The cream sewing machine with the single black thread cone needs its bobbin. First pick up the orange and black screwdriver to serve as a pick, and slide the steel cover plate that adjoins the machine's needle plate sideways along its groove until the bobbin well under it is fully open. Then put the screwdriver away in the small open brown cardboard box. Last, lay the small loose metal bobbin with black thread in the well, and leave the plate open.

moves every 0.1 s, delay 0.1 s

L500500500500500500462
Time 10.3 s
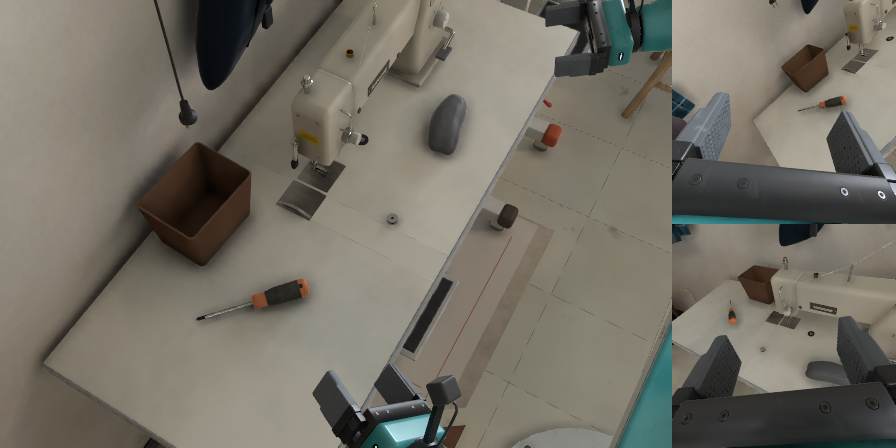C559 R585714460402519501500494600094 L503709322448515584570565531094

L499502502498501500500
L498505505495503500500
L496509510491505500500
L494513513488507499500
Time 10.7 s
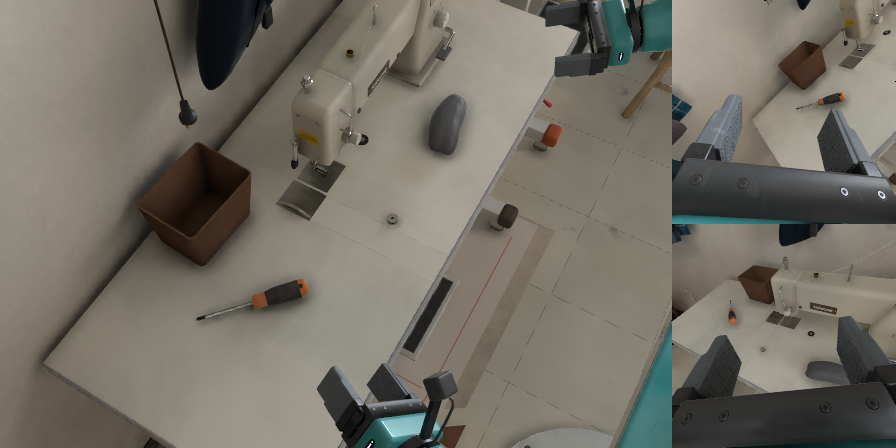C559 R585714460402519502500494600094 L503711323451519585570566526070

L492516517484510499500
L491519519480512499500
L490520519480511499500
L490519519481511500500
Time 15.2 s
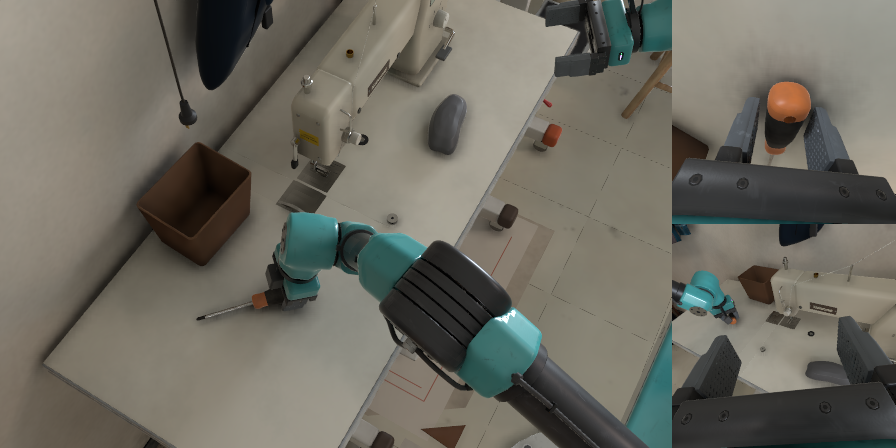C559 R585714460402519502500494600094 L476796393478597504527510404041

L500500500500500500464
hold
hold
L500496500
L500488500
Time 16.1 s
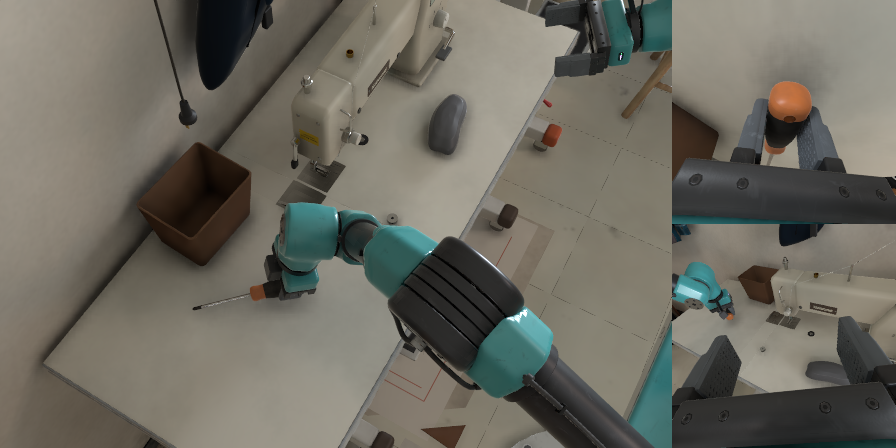C559 R585714460402519502500494600094 L477788393477597504522509403031

L503496498488528506500
L504499498487531506500
L504499499487532506500
L504499499486532506500
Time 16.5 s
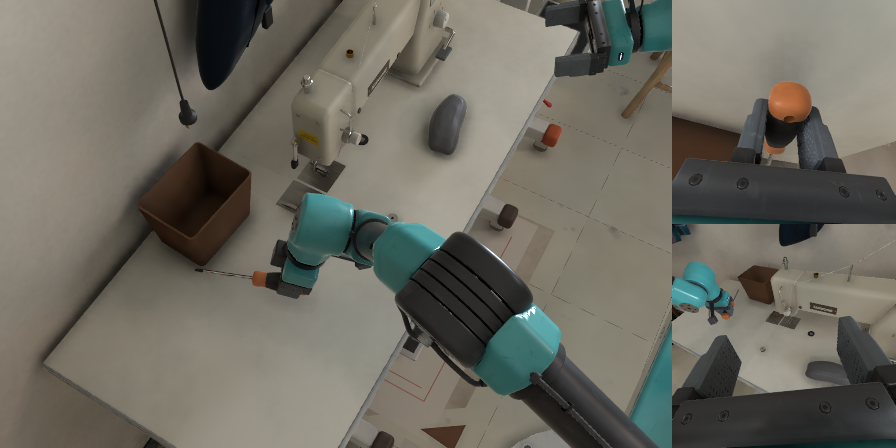C559 R585714460402519502500494600094 L478786392469595498479491403031

L504499499486531506500
L504500499485531505500
L504499499484531504500
L504499499484530504500
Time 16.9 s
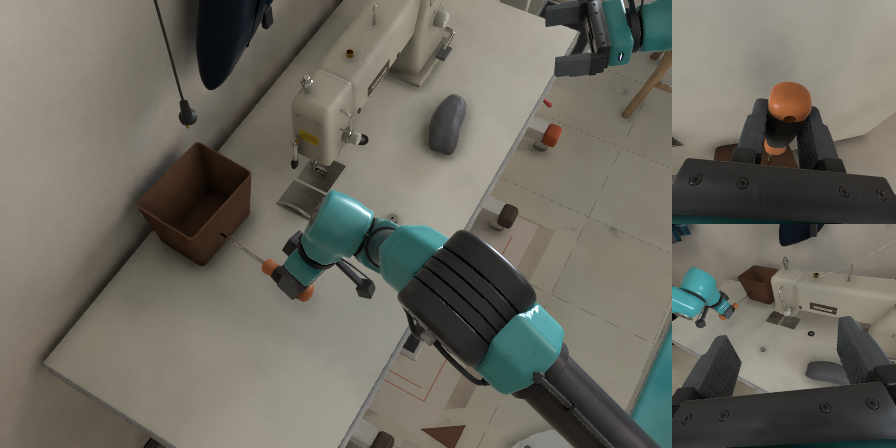C559 R585714460402519502500494600094 L480786392459591495439468427031

L504499499483529504500
L504499499482529505500
L504497501482529505500
L502494504483529506500
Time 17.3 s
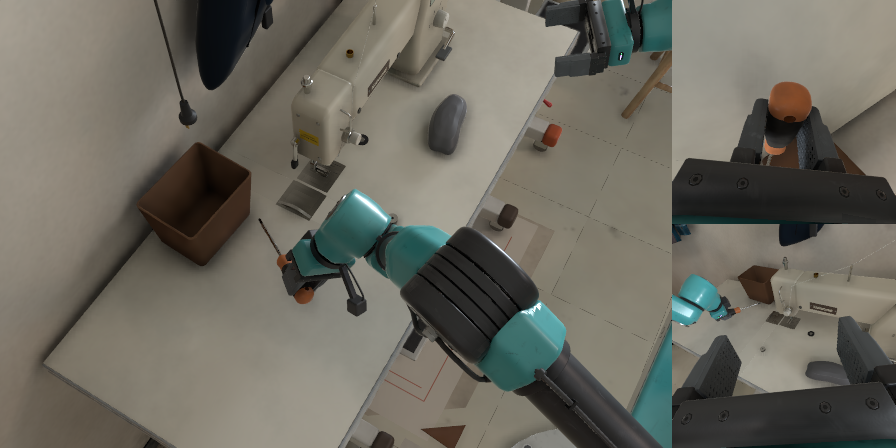C559 R585714460402519502500494600094 L482785391450586491419450471031

L501490509484529507500
L500487512484529508500
L499483517485530510500
L498480521487530511500
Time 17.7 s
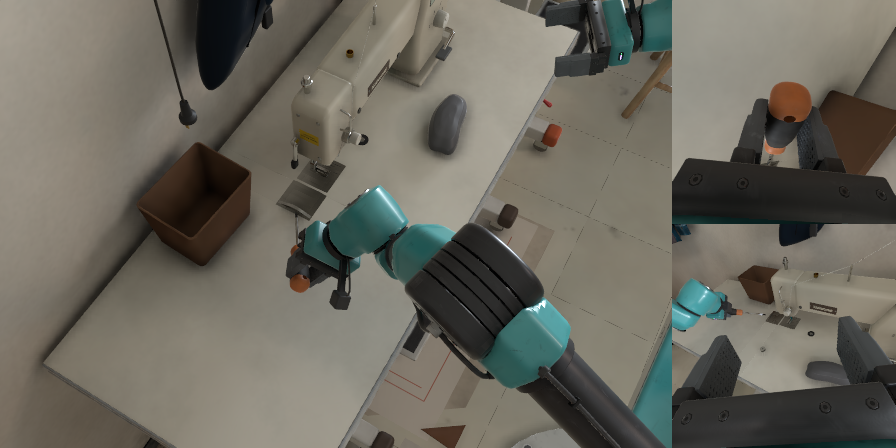C559 R585714460402519502500494600094 L482781395437578496423439521031

L498477524487530511500
L498475526487530512500
L497474527487528514500
L497474527486527515500
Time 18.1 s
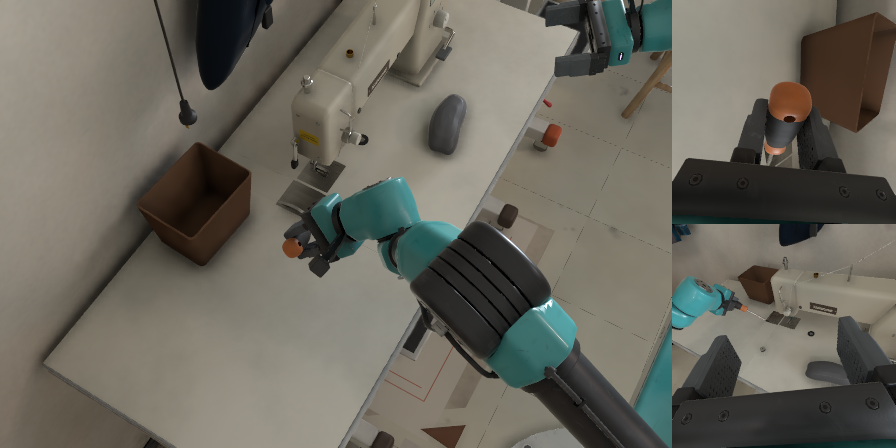C559 R585714460402519502500494600094 L481770406426566512454437563031

L497473527485526517500
L497473527485524519500
L498473528484523520500
L498473527484521521500
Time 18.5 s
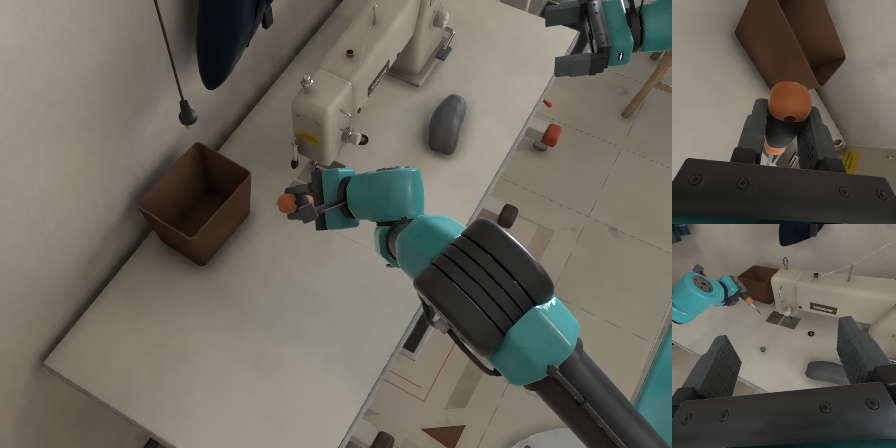C559 R585714460402519502500494600094 L480759418418549528498448586031

L498474527484520521500
L498477525485518520500
L498486521489515516500
L496496517493510510500
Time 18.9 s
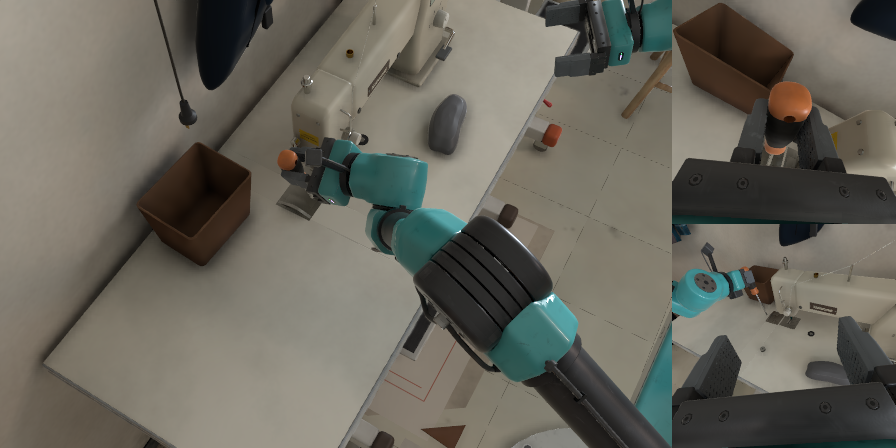C559 R585714460402519502500494600094 L480748429415532542536474590031

L494507514496505505500
L493514513498502503500
L493517511
L494515509
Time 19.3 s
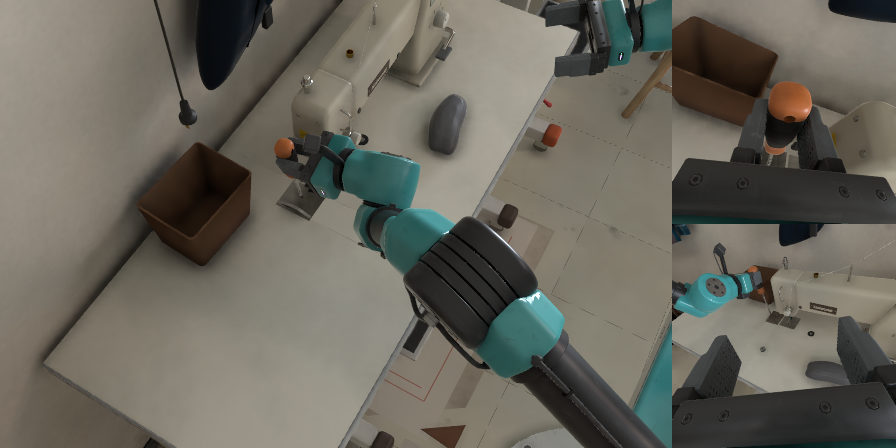C559 R585714460402519502501494600094 L477752435416528547543483588031

L497510505
L499504502
L500501501500501500500
hold
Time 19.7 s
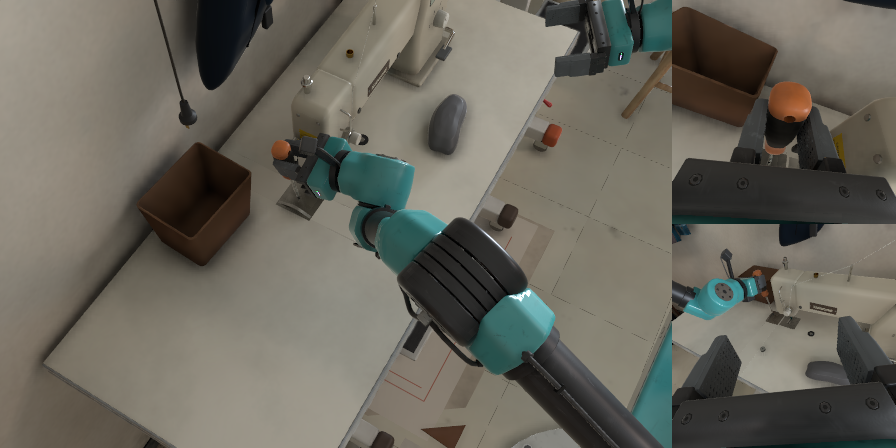C559 R585714460402519502500494600094 L476755437416528547544482588031

hold
L501500499
L501502499
L501504500
L501505500
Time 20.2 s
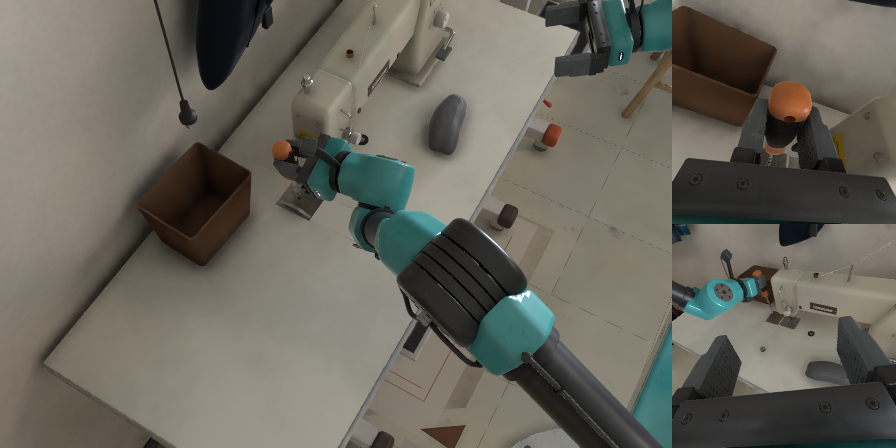C559 R585714460402519502500494600094 L476756437416528547544482588031

L500504500
L500504500
L500504500
L500504500
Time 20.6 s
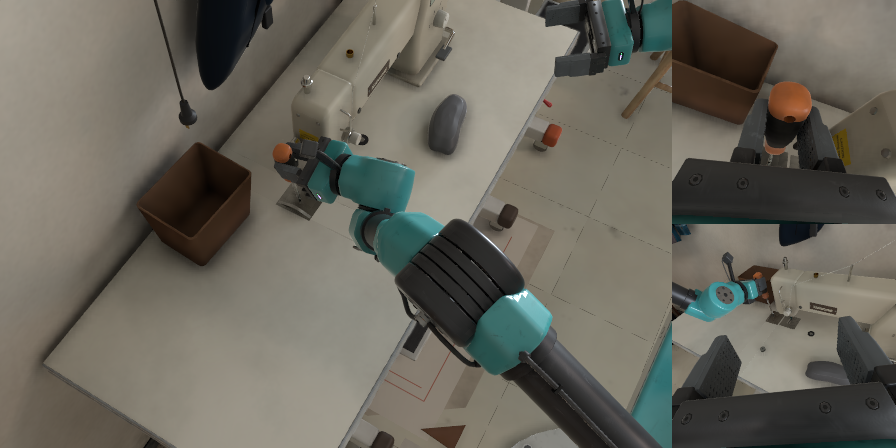C559 R585714460402519502500494600094 L477758437416528547544482588031

L500500500
hold
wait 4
L499500498
L498500496499500500500
